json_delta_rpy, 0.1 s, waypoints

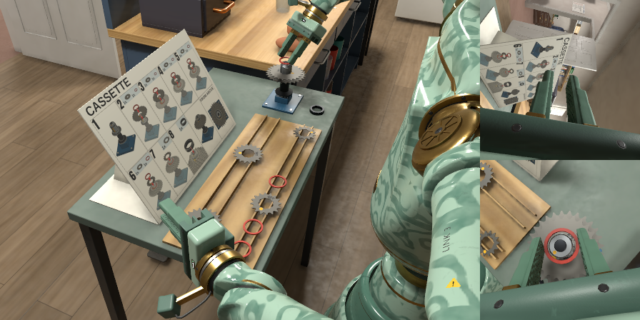R 487 -377 155, 37 49 -79, 80 -61 -1, 41. L 439 354 229, 88 -47 -1, 0 -1 100, 17. Base. Camera 152 741 734, 30 -70 -64, -92 -40 1

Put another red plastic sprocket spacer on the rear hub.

{"right": {"position": {"x": -0.8, "y": 1.8, "z": -12.0}, "grip": 0.35}, "left": {"position": {"x": -0.3, "y": 0.1, "z": -0.2}}, "base": {"forward": -0.3, "left": 0.0, "turn_left": 0.0}}
